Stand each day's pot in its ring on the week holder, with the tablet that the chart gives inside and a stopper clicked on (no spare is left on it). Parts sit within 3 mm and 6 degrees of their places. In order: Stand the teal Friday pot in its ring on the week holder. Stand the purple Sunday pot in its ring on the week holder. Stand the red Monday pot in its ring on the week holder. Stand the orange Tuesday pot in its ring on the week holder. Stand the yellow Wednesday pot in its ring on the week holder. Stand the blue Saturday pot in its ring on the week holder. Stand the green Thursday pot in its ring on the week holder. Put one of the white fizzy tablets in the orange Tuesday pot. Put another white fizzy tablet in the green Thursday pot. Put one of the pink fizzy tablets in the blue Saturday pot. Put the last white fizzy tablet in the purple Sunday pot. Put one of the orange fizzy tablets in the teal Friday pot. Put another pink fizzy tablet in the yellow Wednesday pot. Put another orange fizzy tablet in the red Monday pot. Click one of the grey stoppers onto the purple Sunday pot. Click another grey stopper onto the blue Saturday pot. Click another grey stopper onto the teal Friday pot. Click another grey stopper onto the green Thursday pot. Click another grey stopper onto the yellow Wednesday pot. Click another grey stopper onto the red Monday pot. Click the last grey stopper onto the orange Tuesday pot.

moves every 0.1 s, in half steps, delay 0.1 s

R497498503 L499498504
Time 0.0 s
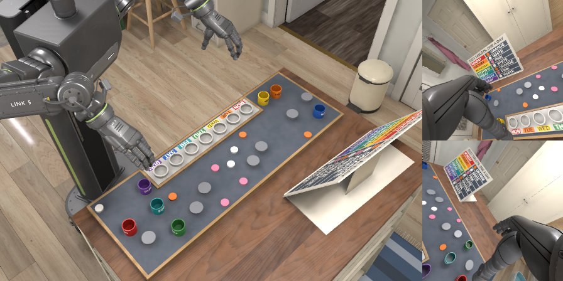C551 R447700402500600500590500457081t513490603i518589604m503590605r489590602l476588586e350660406 L499695486500600500410500543081t513510603i518411604m503410605r489410602l476412586e470648573

B500500495
B500500483
L499500501 B501500466
B501500451
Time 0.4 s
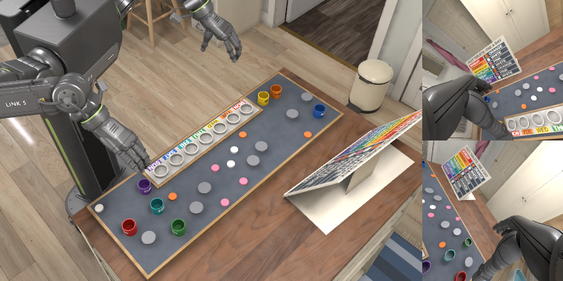C551 R441699398500600500588500452081t513490603i518589604m503590605r489590602l476588586e344660407 L497695481500600500412500548081t513510603i518411604m503410605r489410602l476412586e472648568

B501500440
B501500433
B501499432
B501499435
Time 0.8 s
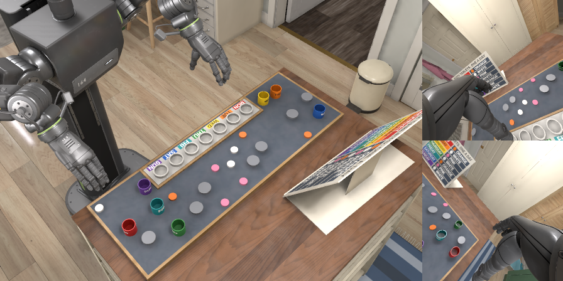C551 R415700388500600500577500436081t513490603i518589604m503590605r489590602l476588586e323661415 L486695457500600500423500564081t513510603i518411604m503410605r489410602l476412586e479648548

R500498503 L499498504 B501500444
B500500456
B500500471
B500500487
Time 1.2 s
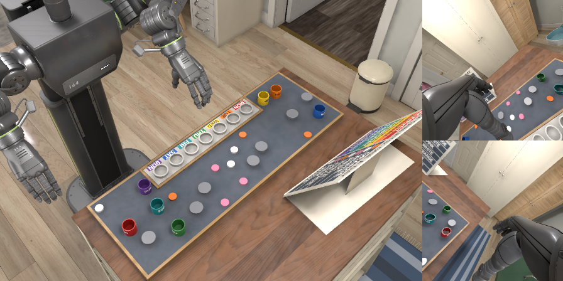C551 R396700383500600500567500426081t513490603i518589604m503590605r489590602l476588586e309660423 L476695442500600500433500574081t513510603i518411604m503410605r489410602l476412586e482648534

hold
hold
hold
hold
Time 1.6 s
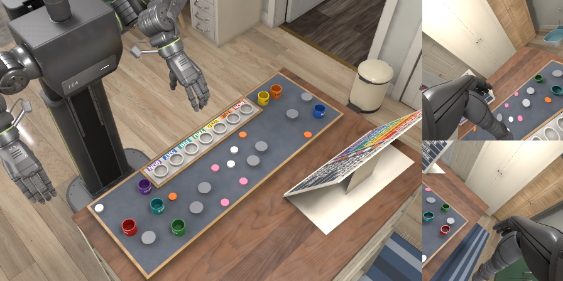C551 R396700383500600500567500426081t513490603i518589604m503590605r489590602l476588586e308660423 L476695442500600500433500574081t513510603i518411604m503410605r489410602l476412586e482648533

hold
hold
Li501500500r500507501l500501501
Lm501500500r500532497l501517506
Li502500500m502500500r501553476l505543499
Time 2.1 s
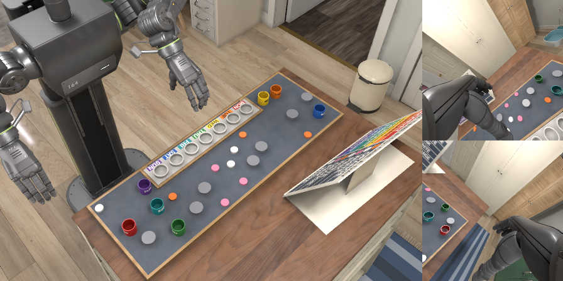C551 R396700383500600500567500426081t513490603i518589604m503590605r489590602l476588586e308660423 L476695442500600500433500574081t513510603i518411604m503410605r489415603l476414587e482648533

Lr502545460l506552476
Lr501521460l504533460
Ll501510468
Lr500500494
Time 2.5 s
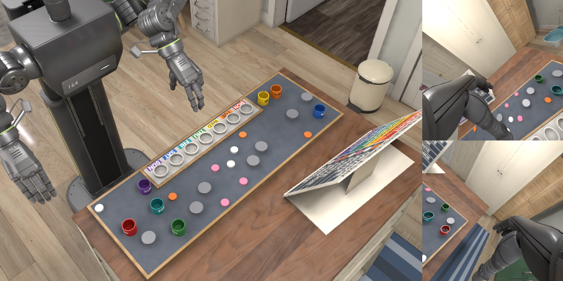C551 R396700383500600500567500426081t513490603i518589604m503590605r489590602l476588586e308660423 L476695442500600500433500574081t513511603i520411604m505410605r491467561l482468558e482648533

Lr500500498
L494502495t500495501i500508501m500506500r500499498l500500498
L482508478t500489501i500514501m500511500
L472530460500504500500t500489501i500513500m500512500
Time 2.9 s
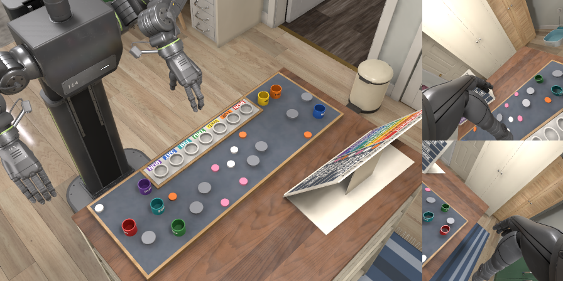C551 R396699383500600500567500426081t513490603i518589604m503590605r489590602l476588586e308660423 L476695442500600500433500574080t513507604i520417605m505414605r491466556l482467551e481648532

L465562447500514500500t500488500i500510500m500512500
L462594444500522500500t500495500i500505500m500505500e501528435
L462614444500526500500t500495500m500505500e505538431
L462624444497528500500t500494500i500503500e505546428
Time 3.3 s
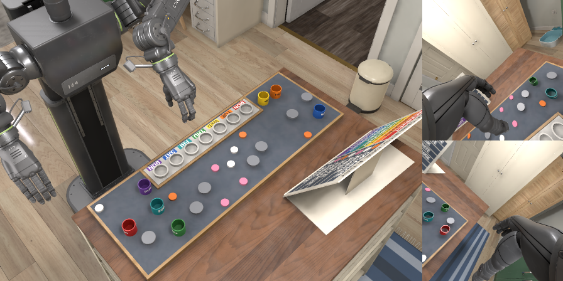C551 R396700383500600500567500426081t513490603i518589604m503590605r489590602l476588586e308660423 L470705433500600501438499579055t513495605i520429605m505426605r491466556l482467550e481651522

L459628445497530500500t501478497i499511499m500510498r500500498l501500498e504554424
L457630443497530500500t500497500i500501500m500502500r501500500l501500500e502560422
L457628443499530501500t500505500i500496500m500498500e498566421
L459630442499530501500m500496501r500500501l500500501e498578421
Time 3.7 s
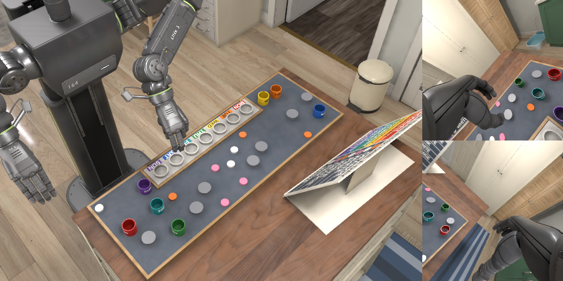C551 R396699383500600500567500426081t513490603i518589604m503590605r489590602l476588586e308660423 L464725424500600501451500587039t513484604i519434605m505432605r492466555l482467549e481660510

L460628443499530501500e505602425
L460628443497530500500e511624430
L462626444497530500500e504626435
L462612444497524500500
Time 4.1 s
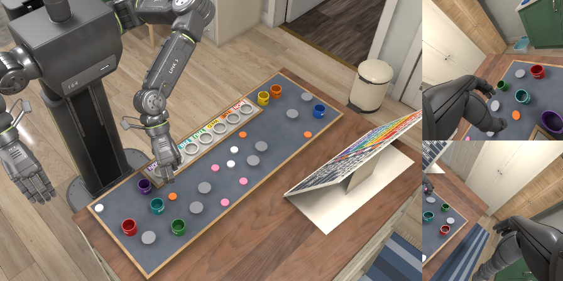C551 R396700383500600500567500426081t513490603i518589604m503590605r489590602l476588586e308660423 L458745414500600501466499594050t513492604i520429605m505429605r492466556l482467550e482676499

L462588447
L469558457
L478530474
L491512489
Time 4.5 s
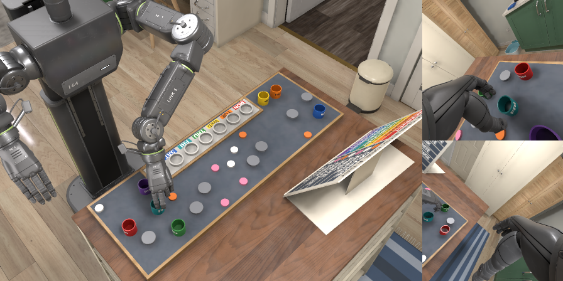C551 R396700383500600500567500426081t513490603i518589604m503590605r489590602l476588586e308660423 L453759406500600501474499597050t513492604i520429605m505429605r492466556l482467550e478687491

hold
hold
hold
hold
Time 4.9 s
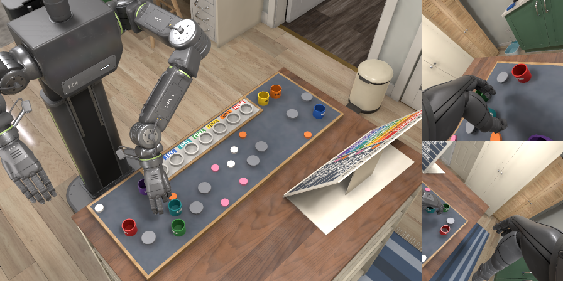C551 R396699383500600500567500426081t513490603i518589604m503590605r489590602l476588586e308660423 L452760405500600500474500597050t513492604i520429605m505429605r492466556l482467550e478687490

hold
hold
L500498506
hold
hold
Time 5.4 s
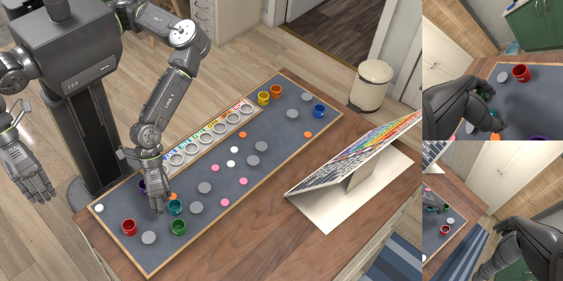C551 R396700383500600500567500426081t513490603i518589604m503590605r489590602l476588586e308660423 L452760405500600500474500597050t513492604i520429605m505429605r492466556l482467550e478687491

hold
L509494503500488500500
L516492501500474500500
L525490499500462500500
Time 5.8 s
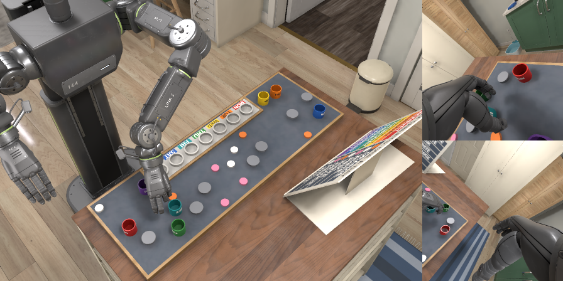C551 R396700383500600500567500426081t513490603i518589604m503590605r489590602l476588586e308660423 L453759405500600500469500595050t513492604i520429605m505429605r492466556l482467550e478687490

L531492499500458500500
L538492500500456500500e487494490
L542494499500456500500
L542494499499456499500
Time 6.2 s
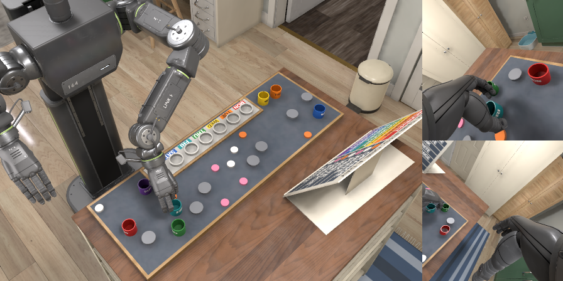C551 R396700383500600500567500426081t513490603i518589604m503590605r489590602l476588586e308660423 L458758404500600500448500585050t513492604i520429605m505429605r492466556l482467550e476686489

L540498499499456499500
L533504500499456499500
L526510502500458500500
L514508502500468500500
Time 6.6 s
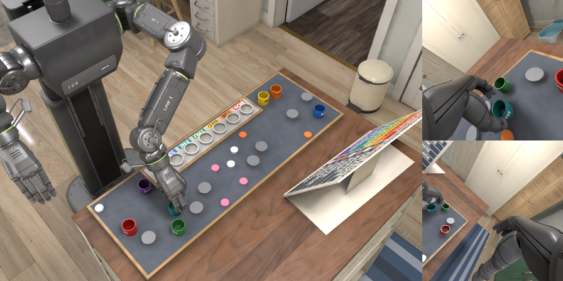C551 R396700383500600500567500426081t513490603i518589604m503590605r489590602l476588586e308660423 L464759404500600500429500571050t513492604i520429605m505429605r492466556l482467550e474688487

L509504503
hold
hold
hold
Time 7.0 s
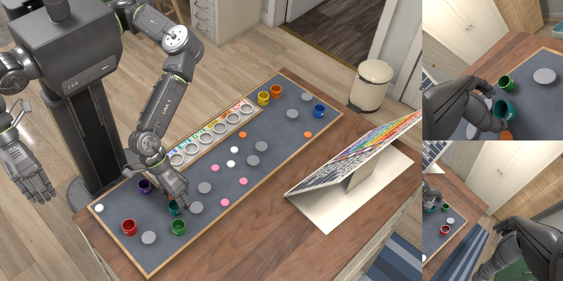C551 R396699383500600500567500426081t513490603i518589604m503590605r489590602l476588586e308660423 L465759404500600500424500565050t513492604i520429605m505429605r492466556l482467550e473688486

hold
L500514503t500496500i500503500m500503500
L499528504t500494500i500505500m500505500
L499532504i500505500m500505500
L499528504t500495500i500505500m500505500
